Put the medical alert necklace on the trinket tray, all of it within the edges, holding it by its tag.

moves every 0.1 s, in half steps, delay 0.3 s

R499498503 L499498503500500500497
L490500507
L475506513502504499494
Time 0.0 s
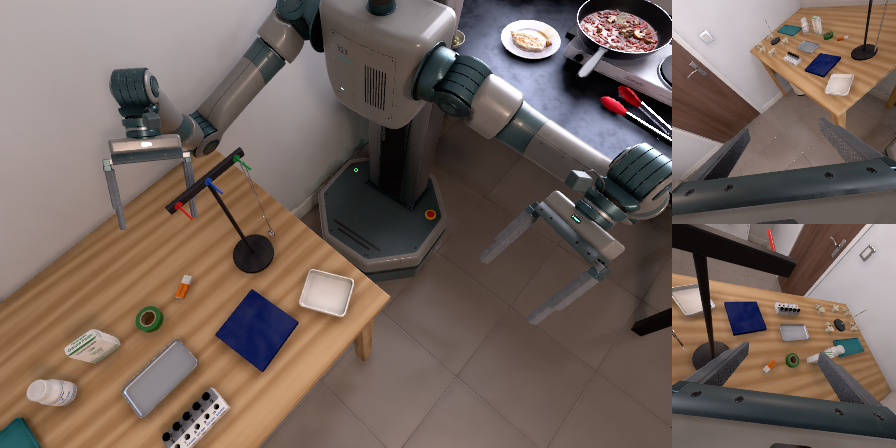C562 R393682349502568426415463463128e388713434 L560675307437563456468531590128e644700367

L450514521504506498500
L425524530507510496492
L401532540509514495500
L387538548511516494492
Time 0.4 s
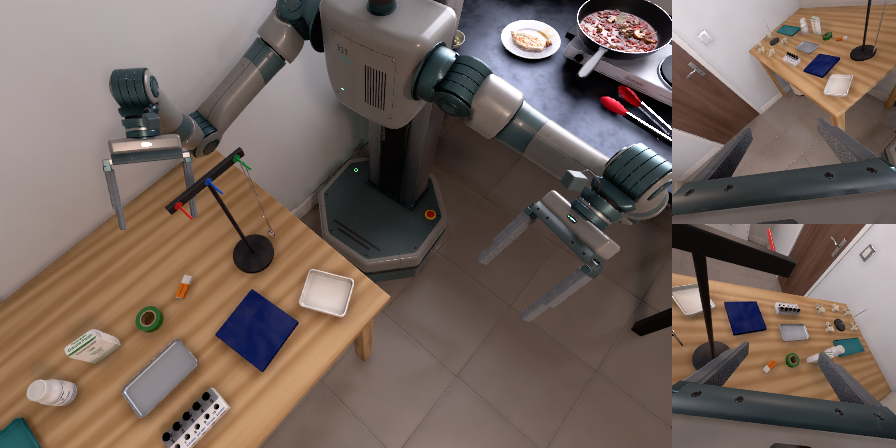C562 R393682349502568427415463463128e388713434 L557676308436564457470530590119e644699367

L378542552511518494500
L375542554511518494493
L373544555512518496500
L374544557512518496493
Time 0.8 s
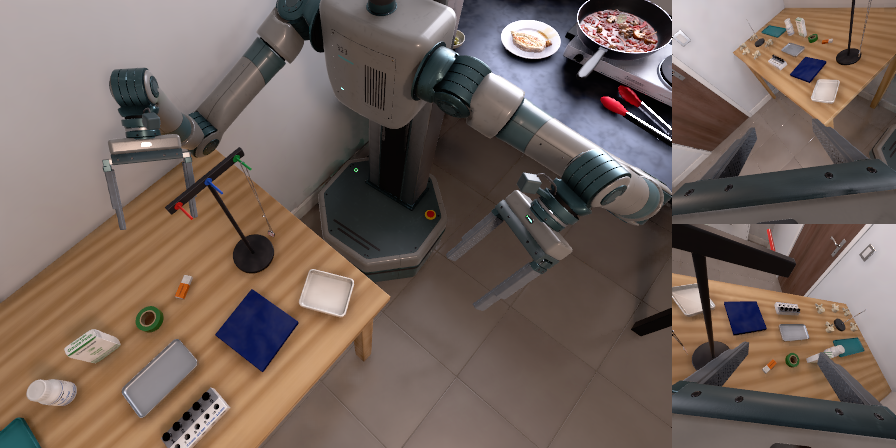C562 R393682349502568427415463463128e388713434 L539683315436569466478526594103e643691362

L376542560512518496500
L378540564512518496493
L378540568512518496500e431360441
L379540570512516496493e413366437
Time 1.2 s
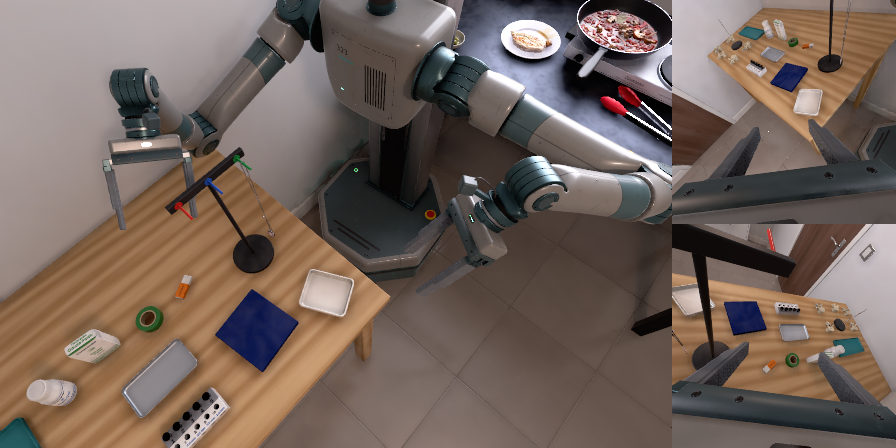C562 R393682349502568427415463463128e388713434 L518690323435573477489520597089e639673354

L381542574512516496500
L382540577512518496494
L383538579512518496500
L384538581510518497493e352408442
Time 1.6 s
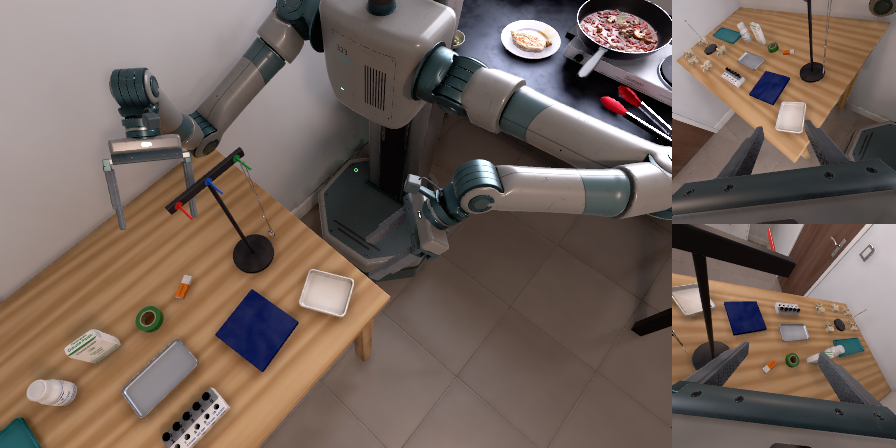C562 R393682349502568427415463463128e388713434 L498698334436576488498514599075e626649344

L385538583510516497500e342428445
L385538583512516496493e337446447
L385540583512516496500e332460455
L386544580510516497493e331474462
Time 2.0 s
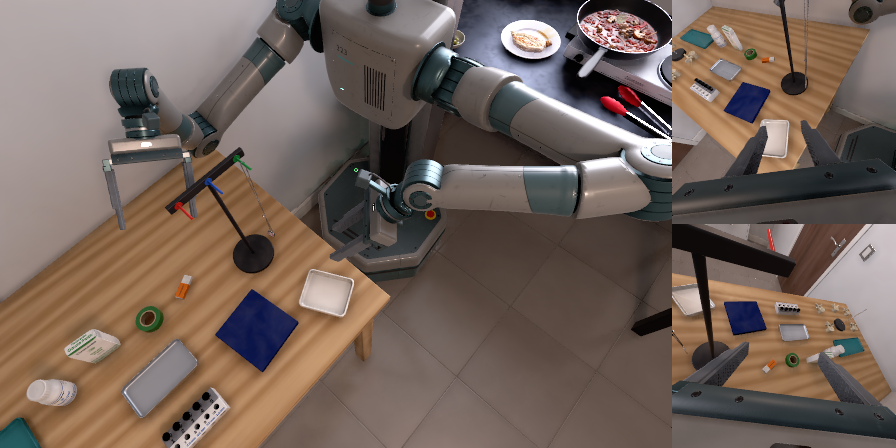C562 R392682349502568427415463463128e388713434 L479705347438578499508508599062e602632335

L394554569508512498500e340496466
L405564552506508499497e357520469
L425564533
L445556520
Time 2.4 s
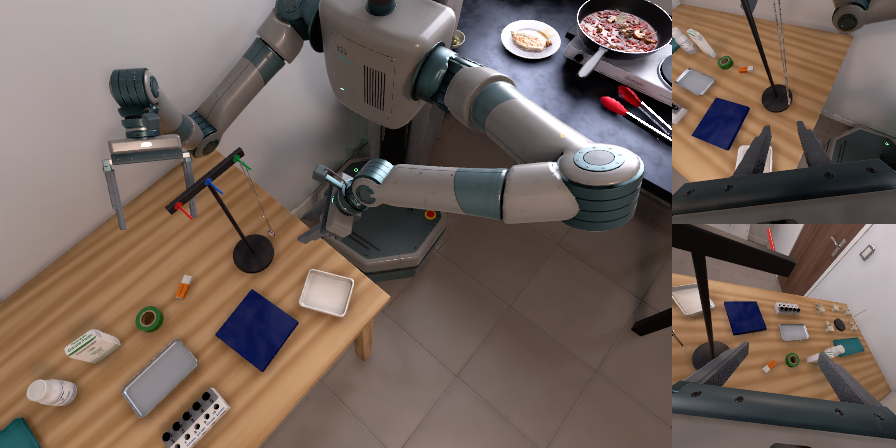C562 R392682349502568427415463463128e388713434 L460712359441580509517502599048e575626328

L465536511499502503500
L483518507
hold
L499500503
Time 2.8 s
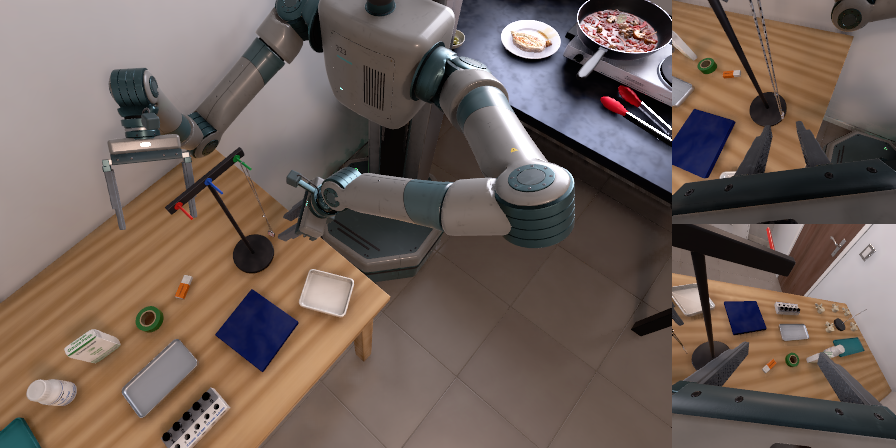C562 R392682349502568427415463463128e388713434 L450722364441580511518500598045e559631325

hold
hold
hold
hold
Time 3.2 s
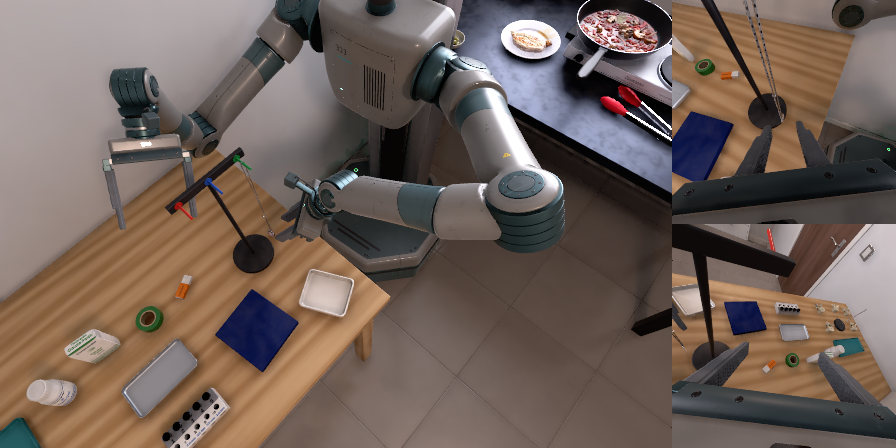C562 R392682349502568426415463463128e388713434 L449723364441580511519500598045e558632324

hold
L502496504
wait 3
L499502503500500500496
L491512505
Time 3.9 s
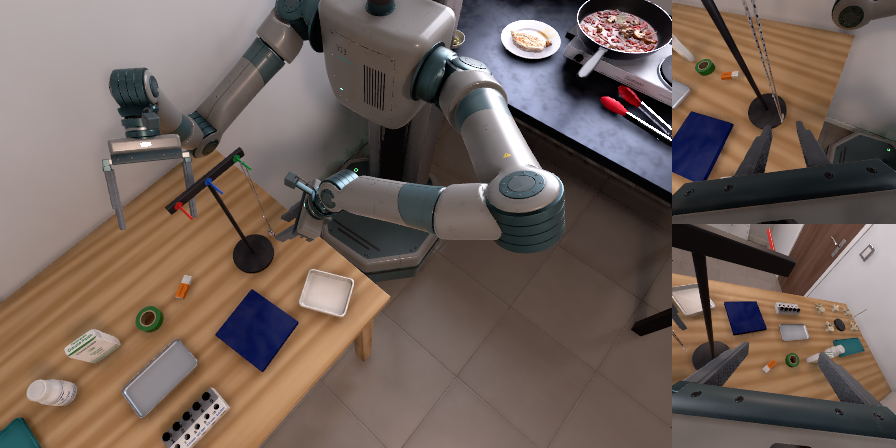C562 R392682349502568426415463463128e388713434 L449723364441580511519500598045e558632324

L480526506500500500495
L471538506
L465546507500500500496
L467546506e447528494
L472540508e450514499
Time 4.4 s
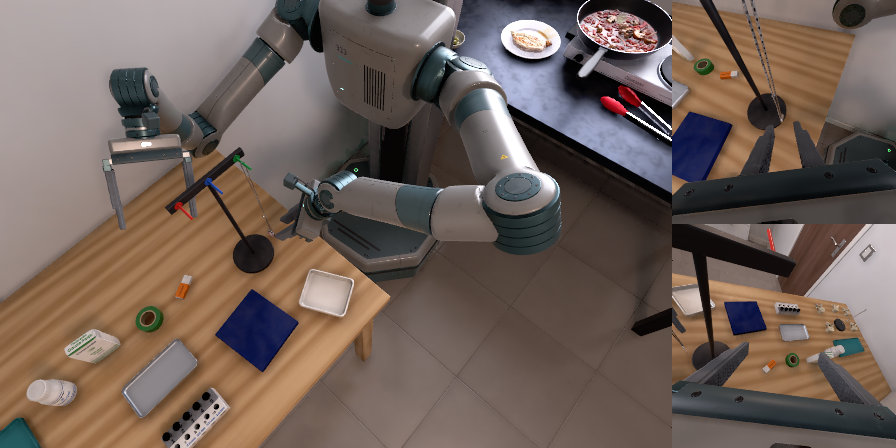C562 R393682349502568426415463463128e388713434 L447726364441580511519500598036e555635323

L482524505e465502502
Le482502500
hold
L501500502501500502468
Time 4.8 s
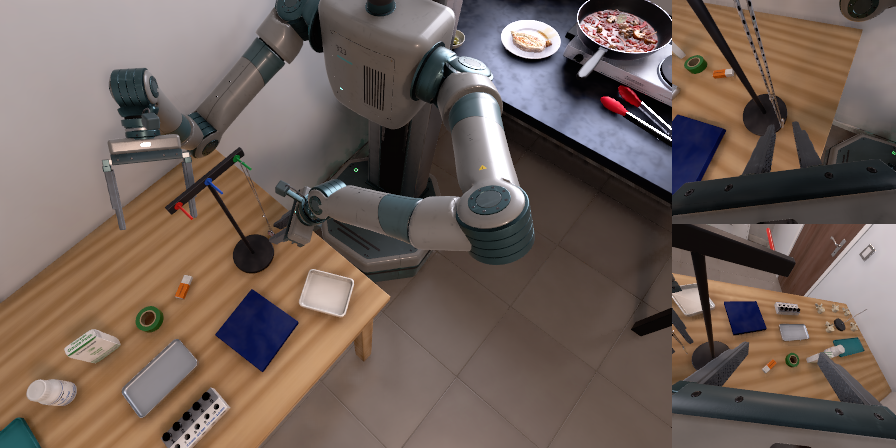C562 R392682349502568427415463463128e388713434 L442733365441580511519500598032e547638323

hold
hold
hold
hold
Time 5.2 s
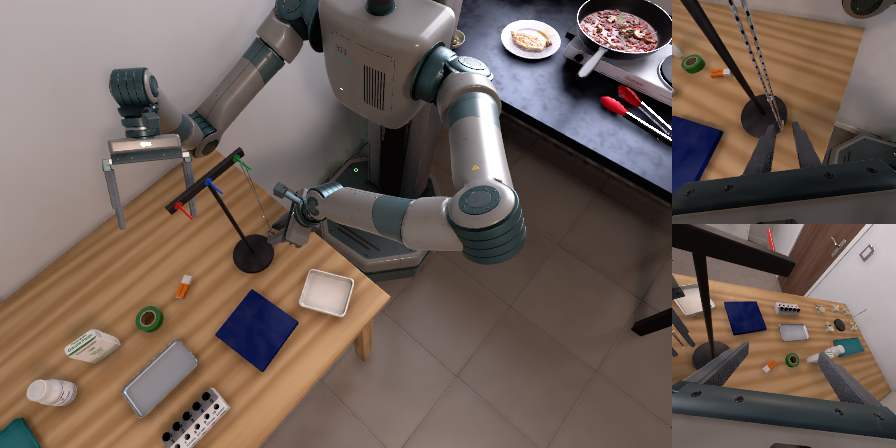C562 R392682349502568426415463463128e388713434 L441734365441580512519500598003e547639322

hold
hold
hold
hold
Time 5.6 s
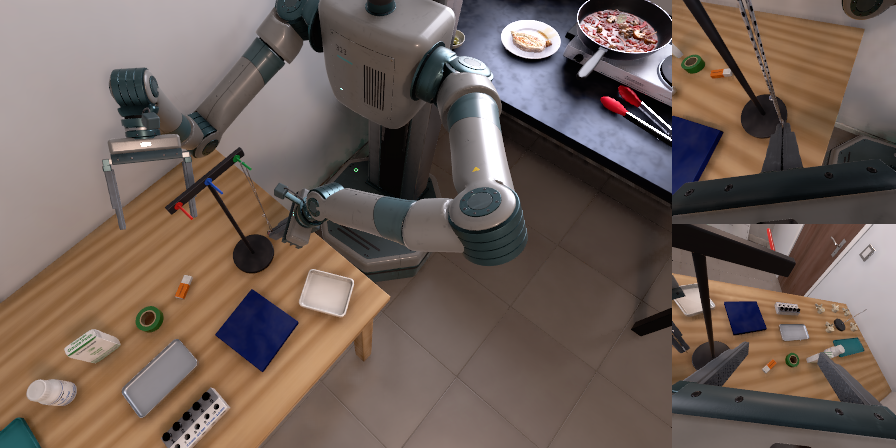C562 R392682349502568426415463463128e388713434 L441734365440579512519500598000e547639322

hold
hold
hold
hold
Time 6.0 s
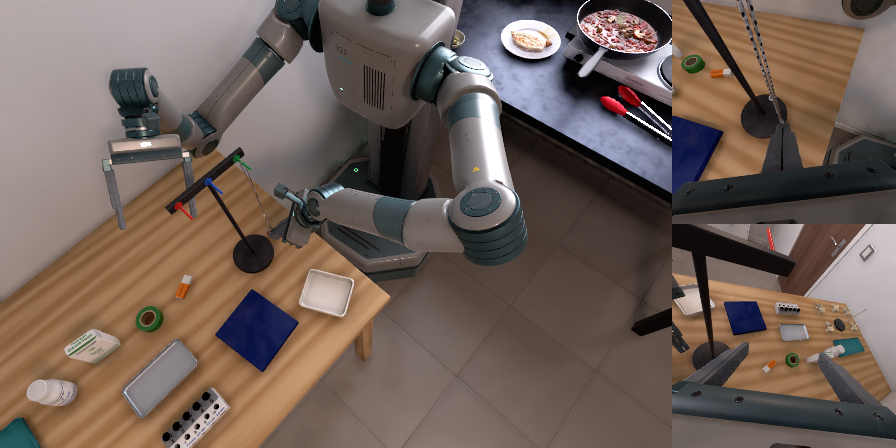C562 R392682349502568426415463463128e388713434 L441734365440579512519500598000e547639322

hold
hold
hold
L507486496499498498500
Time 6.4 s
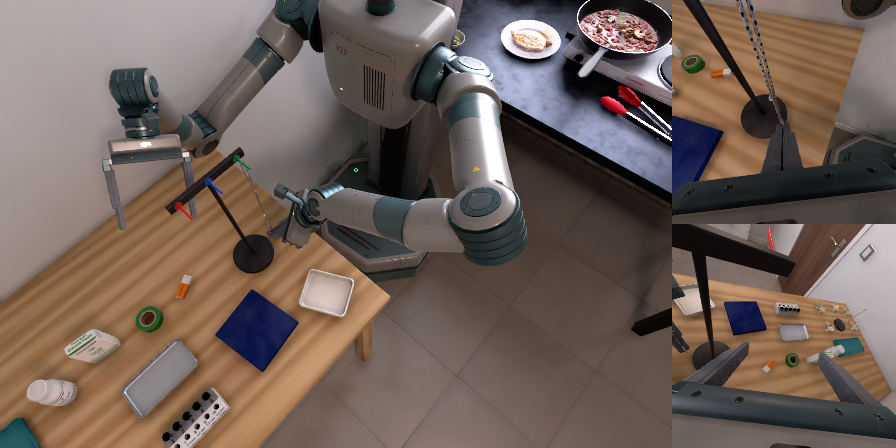C562 R392682349502568426415463463128e388713434 L441734365440579512519500598000e547639322

L518470486
L533444472499496498500
L545422461500494500500
L549398456500494500500
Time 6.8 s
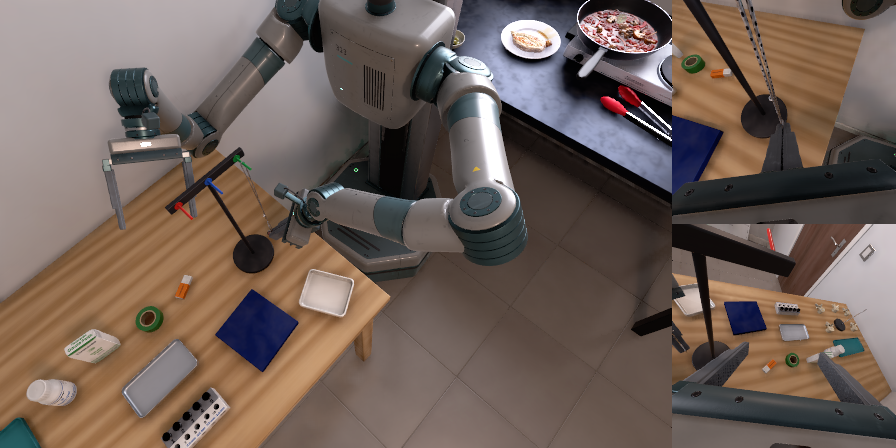C562 R392682349502568427415463463128e388713434 L442733364441580511518500598000e548637323

L547380460500492500500
L536368470500492500500
L524360481500492500500
L511356492500494500500
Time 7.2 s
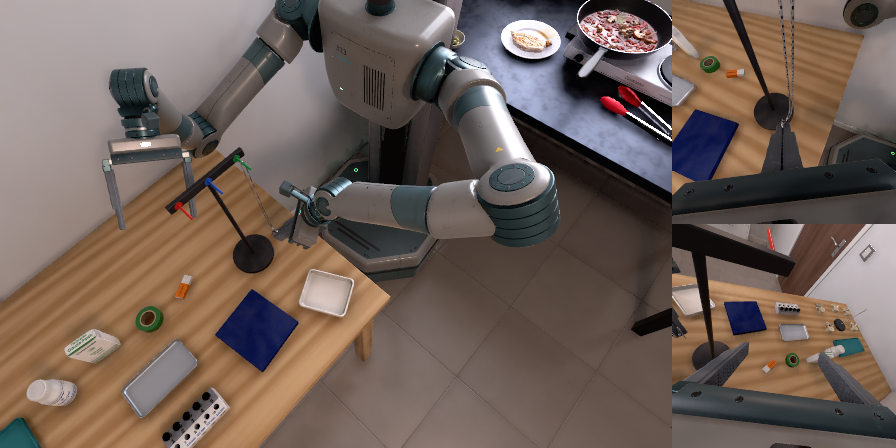C562 R392682349502568426415463463128e388713434 L449720358440580510516500599000e561623328

L504354498500494500500e544460533
L500354504500494500500e534466530
L500354504500494500500e528468528
L500354504500494500500e520466530
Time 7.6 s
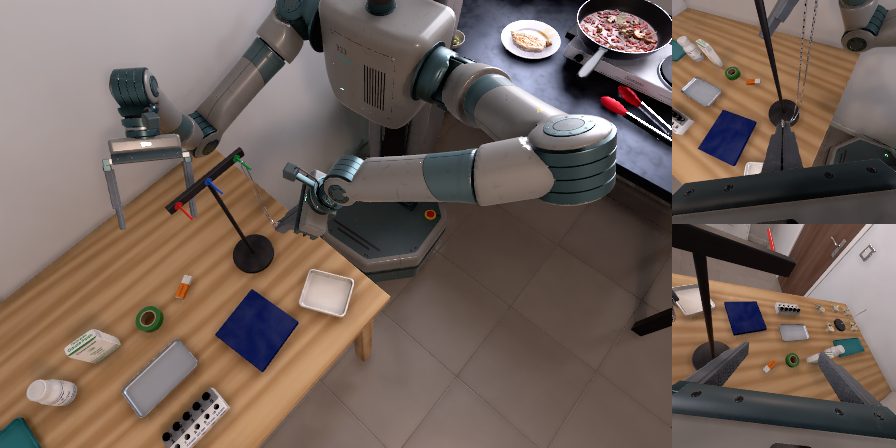C562 R392682349502568426415463463128e388713434 L452697354440580507511500599000e572612336

L500354504500494500500e514464531
L498354505500494500500e507464530
L498354505498494501500e501462531
L500354504498494501500e496462531
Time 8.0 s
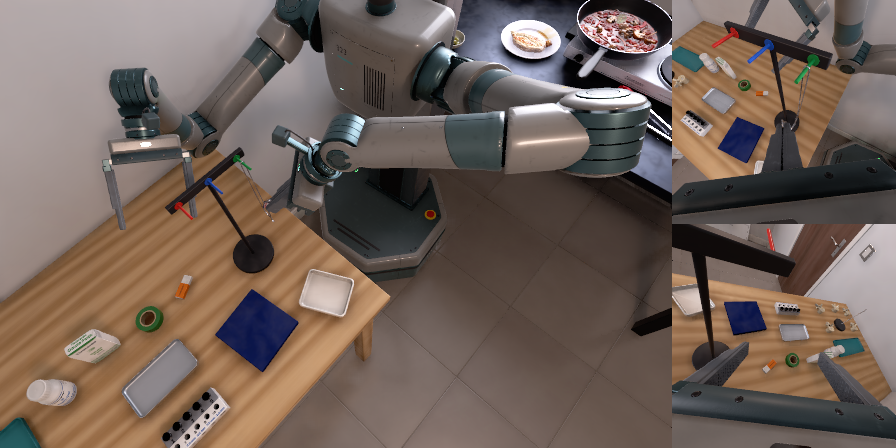C562 R392682349502568426415463463128e388713434 L452673354439579505507500600000e577606341

L501354502500492500500e493460533
L503354501500492500500e491462534
L505354497501492502500
L510354493499494503500
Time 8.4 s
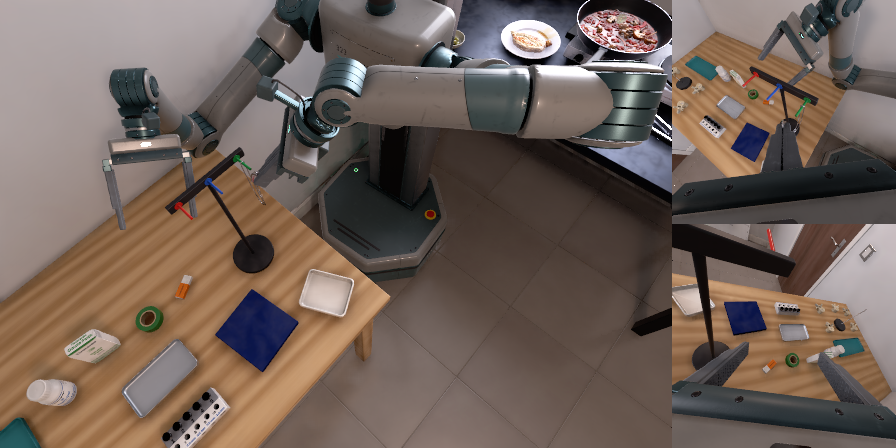C562 R392682349502568426415463463128e388713434 L452648354439579502503500600000e578599347

L516356487499492503500
L523356483499492503500e487468532
L526360480499492503500e484470529
L526366477499492503500e480472526
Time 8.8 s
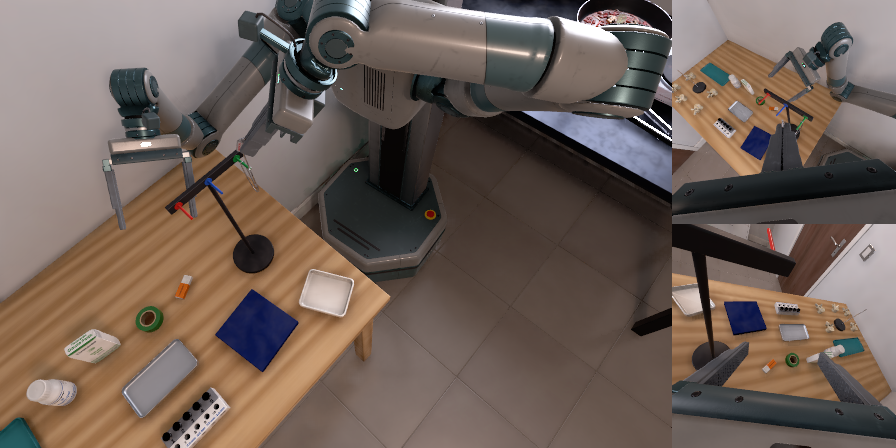C562 R392682349502568426415463463128e388713434 L454621353439579499499500600000e577593353

L525378478497492504500e470484511
L519402485e460506485
L515428490499496503500e449532454
R501498502 L511458490501496502500e455534453
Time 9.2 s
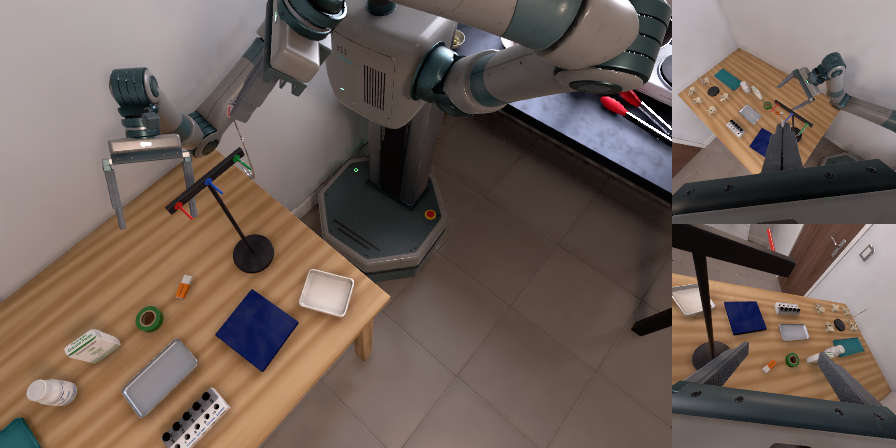C562 R392682349502568426415463463128e388713434 L457601349438578497495500600000e574588358

L505480493e472526467
hold
hold
hold
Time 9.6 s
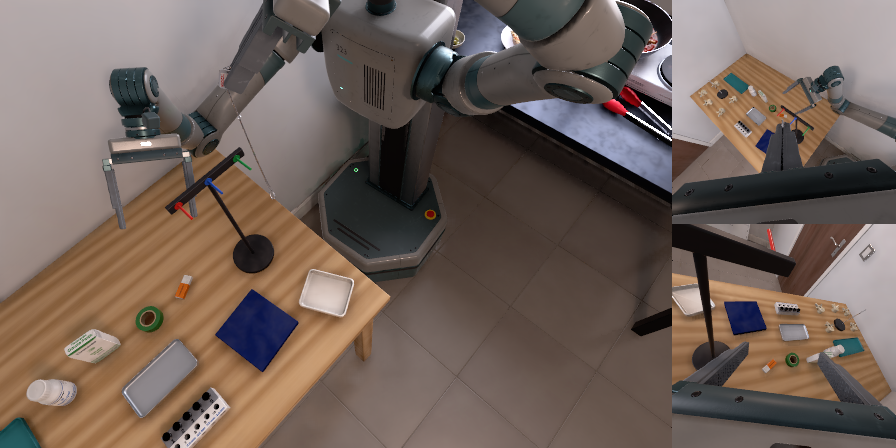C562 R392682349502568427415463463128e388713434 L460589347437577495492500600000e567592352

hold
hold
hold
hold
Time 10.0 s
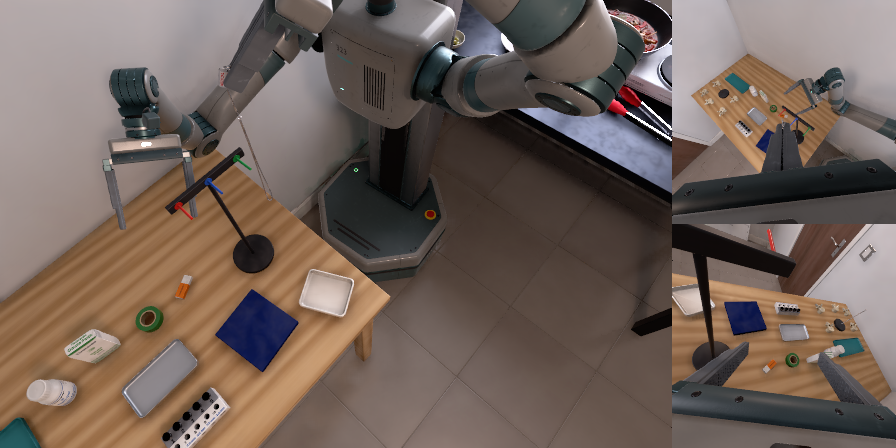C562 R393682349502568426415463463128e388713434 L460589347437577495492500600000e567592352

hold
hold
hold
L504510500
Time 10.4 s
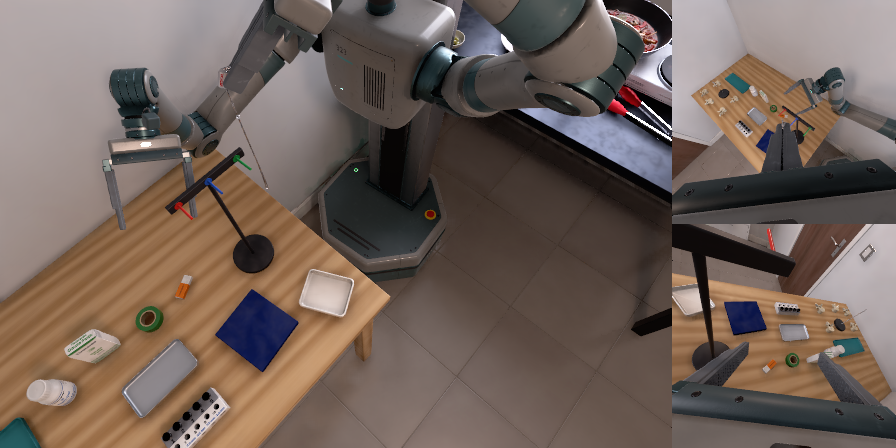C562 R392682349502568427415463463128e388713434 L460589347437577495492500600000e567592352

L509524495499498498500
L517544489499496498500
L524562481501494497500
L532582474501492497500e546544467
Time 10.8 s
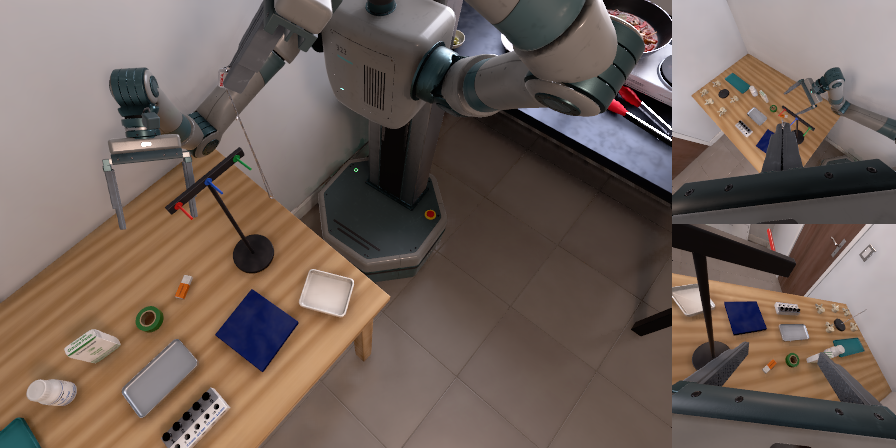C562 R392682349502568426415463463128e388713434 L460590347437577495492500600000e568593351

L538600469502490495500e553554463
L541612465502490495500e557560461
L542618464502490495500e558560465
L544620463500490496500e559562467
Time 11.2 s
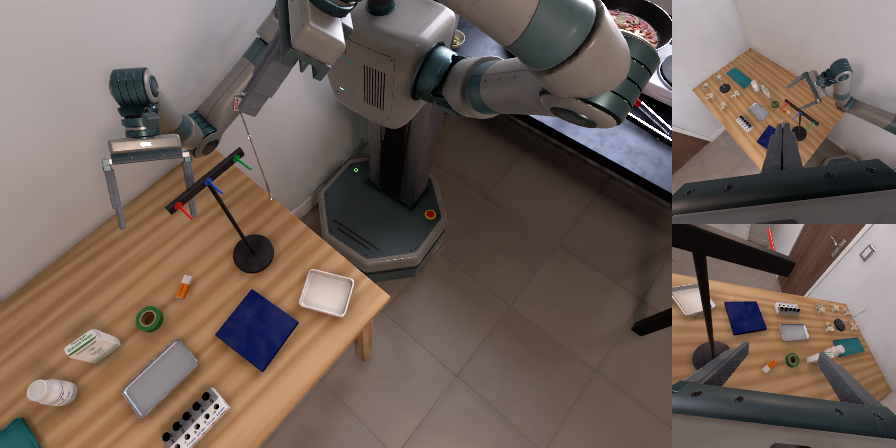C562 R392682349502568426415463463128e388713434 L464601343438578492488500599000e576599347

L544620463502488495500e557562470
L542622464502490495500e551562473
L538624469502490495500e546562476
L530626475500492496500e542562476
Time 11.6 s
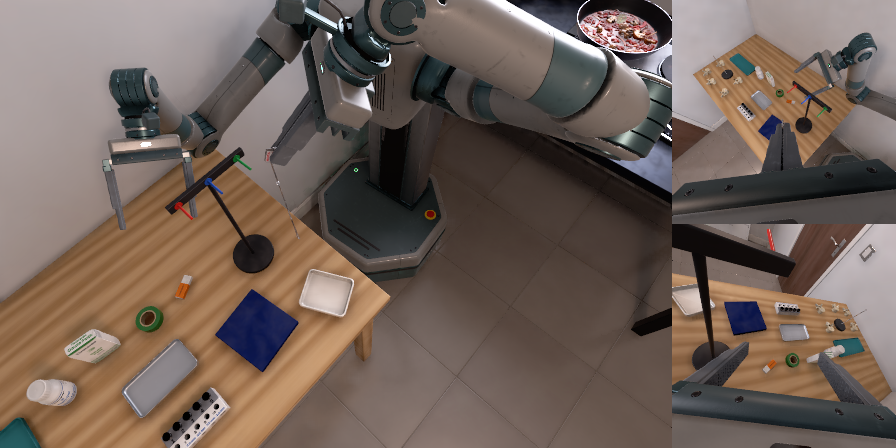C562 R393682349502568427415463463128e388713434 L471621336441580489482500598000e587609341

L523628483500494496500e535560477
L515626490e527558479
L507624496e521556480
L503612501e516548483
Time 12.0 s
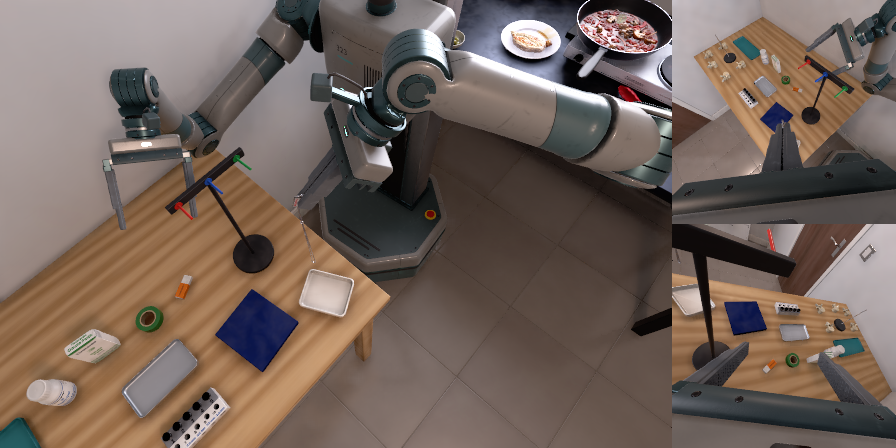C562 R393682349502568427415463463128e388713434 L477642330443581486476500597000e595619338

L502594504e510540485
L502572504e507532487
L500552504
L500528504
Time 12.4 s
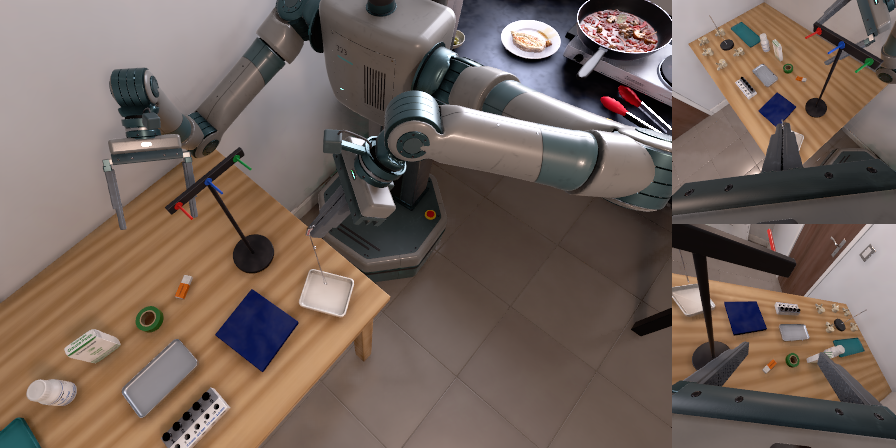C562 R393682349502568427415463463128e388713434 L478663329444582486475500597000e599628335

L500512504
hold
hold
hold
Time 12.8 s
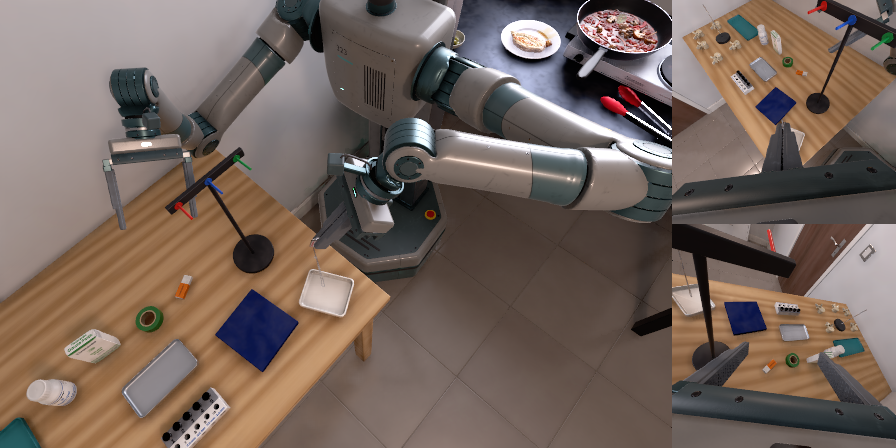C562 R393682349502568427415463463128e388713434 L478672329444582486475500597000e599631334

L499498503
hold
L497498504
hold
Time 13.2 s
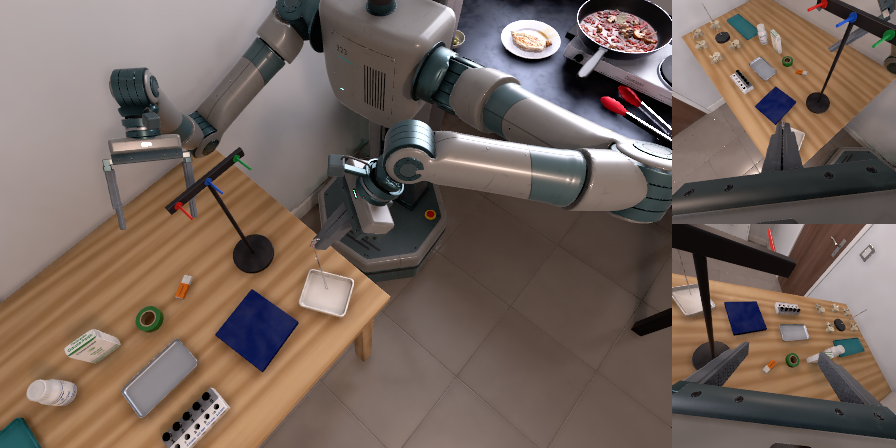C562 R393682349502568427415463463128e388713434 L478672329444582486475500597000e599631334

hold
hold
hold
hold
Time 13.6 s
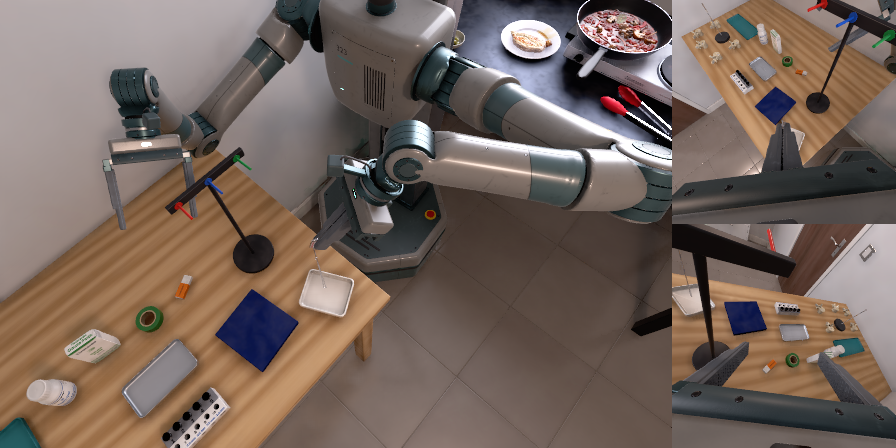C562 R393682349502568427415463463128e388713434 L478672329444582486475500597000e599631334

hold
hold
L499512503497504499500
L501532502495508498500
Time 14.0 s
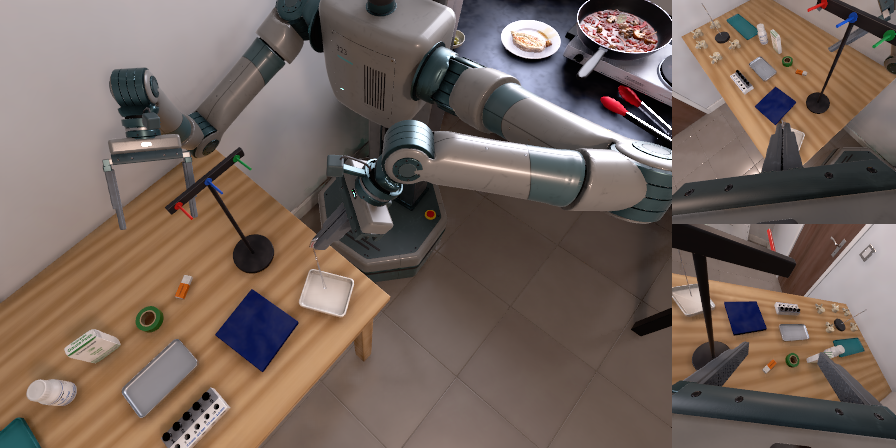C562 R393682349502568427415463463128e388713434 L478672329444582486475500597000e599631334

L501558502490512498500
L501574502487516498500e504516495
L501586502485520497500
L501590502485522497500e502514495
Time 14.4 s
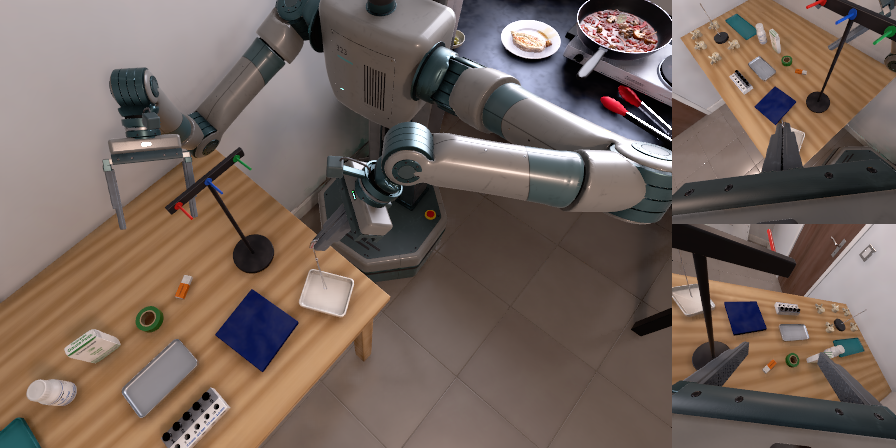C562 R393682349502568426415463463128e388713434 L478675329445582486478502598000e600632333

L503592501485522497500e499516494
L503592501485522497500e496514493
L503592501485524497500e490510494
L501592502484524495500e488508490
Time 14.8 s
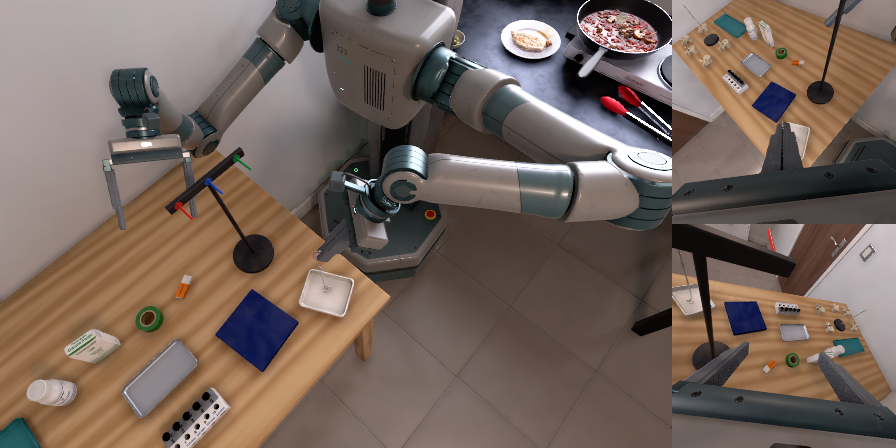C562 R393682349502568427415463463128e388713434 L478690329444582485489510599000e601635333

L501592502484526495500e477500491
L501592502482526496500e472502490
L500590500482526496500e469494489
L500588500481526494500e465502485
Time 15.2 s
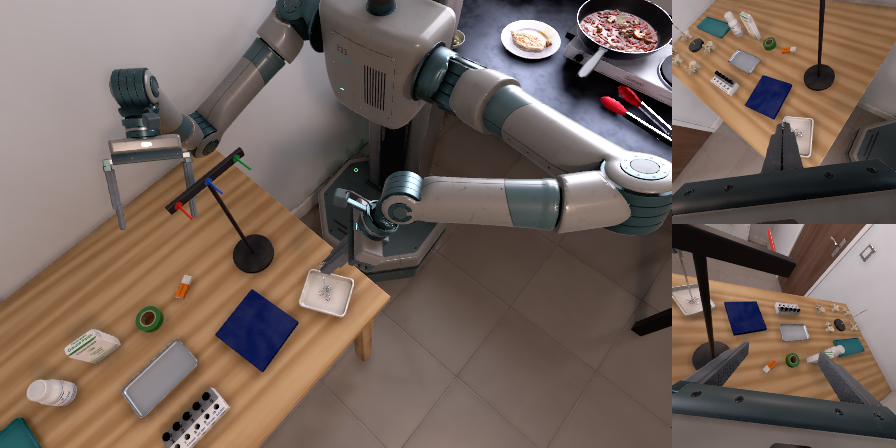C562 R393682349502568427415463463128e388713434 L478706328444582485503519598000e599637331

L501586502481526494500e464506483
L501586502482526496500e459508483
L501580502485522497500e459512483
L501574502489516497500e466514482
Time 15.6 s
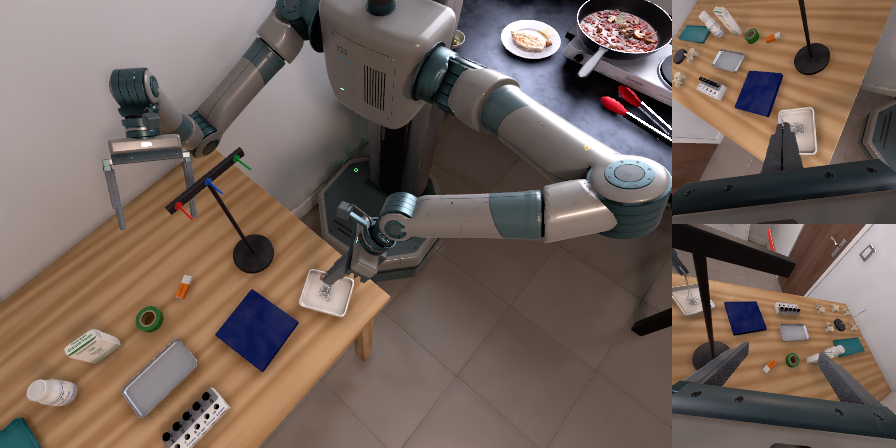C562 R393682349502568427415463463128e388713434 L478721328444582485518529594000e595637329

L501560502492510497500e465512485
L502546499
L501526502
L501512502500500500500
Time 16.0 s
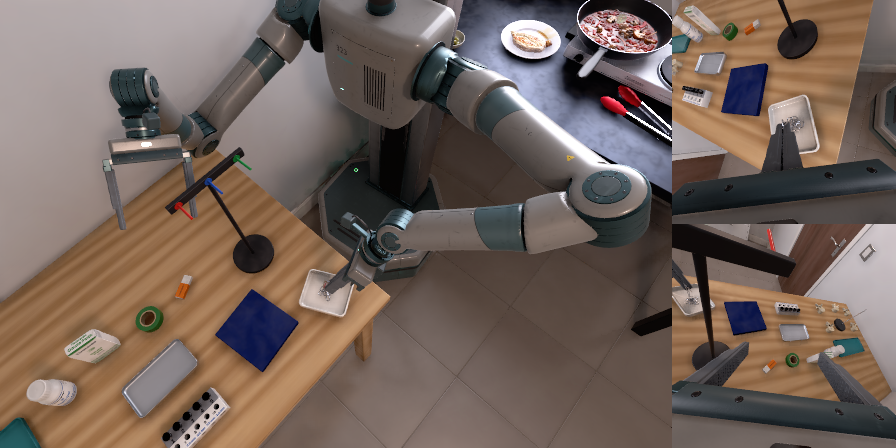C562 R393682349502568427415463463128e388713434 L478735328444582485530536588000e589639327

hold
hold
hold
L501498502500500500514
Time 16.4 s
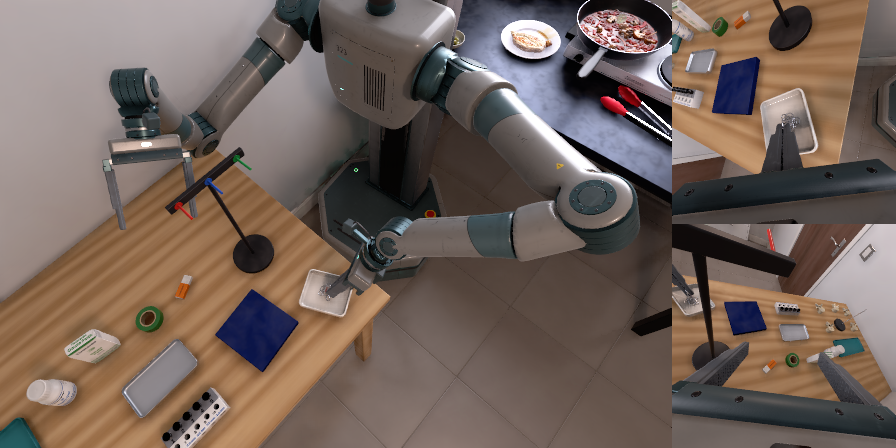C562 R393682349502568427415463463128e388713434 L479740327444582485532537587000e588640326

hold
hold
L505488504
L513478507
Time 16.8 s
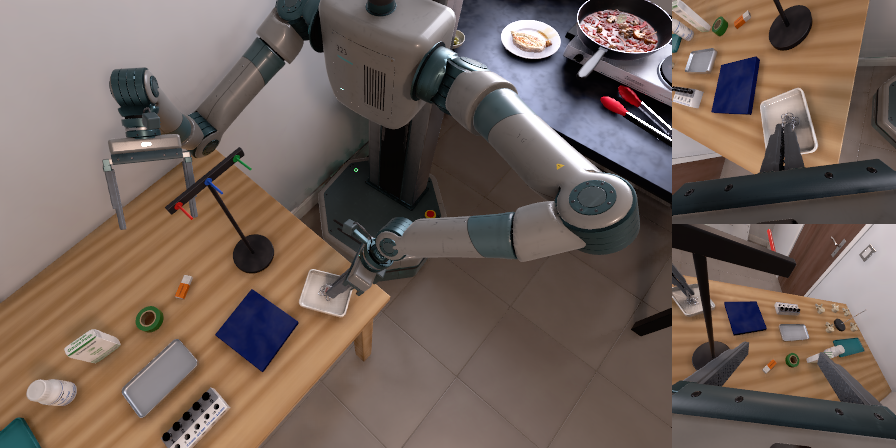C562 R393682349502568427415463463128e388713434 L479740327444582485532537587014e588640326

L526462511
L536448513500500500520
L544428515
L546410514500500500524
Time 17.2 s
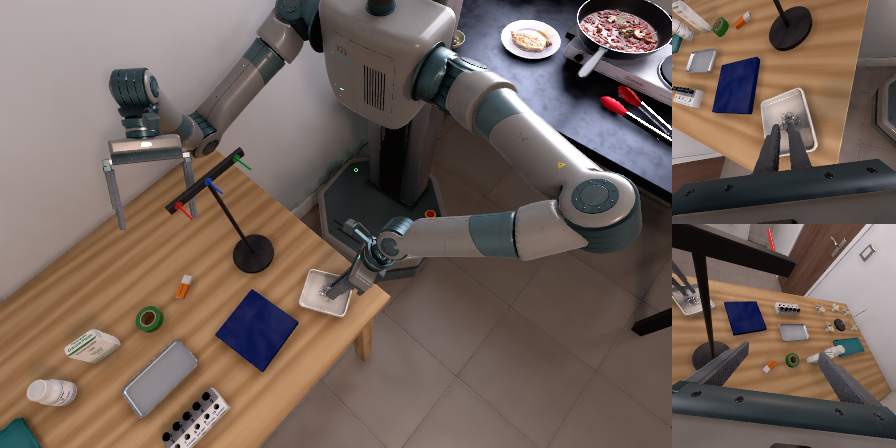C562 R393682349502568427415463463128e388713434 L480738327444582485531537587014e591639327

L547396516
L546390514499500498516
L542394516
L539404514499500498508
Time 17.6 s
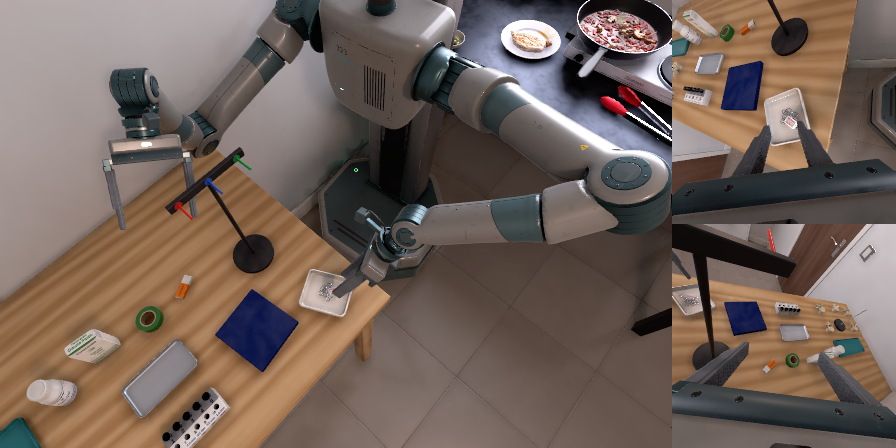C562 R393682349502568426415463463128e388713434 L487726329444581485531537587056e602631335

L531422511
L523442510
L513464507
L505480506
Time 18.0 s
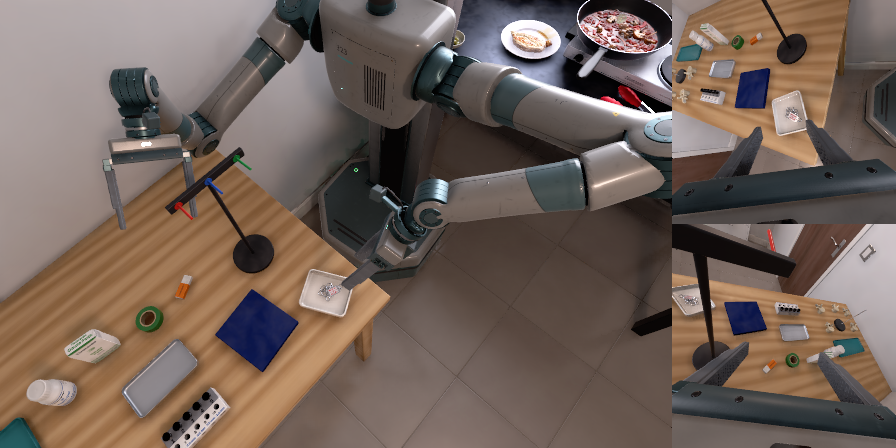C562 R393682349502568426415463463128e388713434 L494709331444582485531538587080e613625344

hold
hold
hold
hold
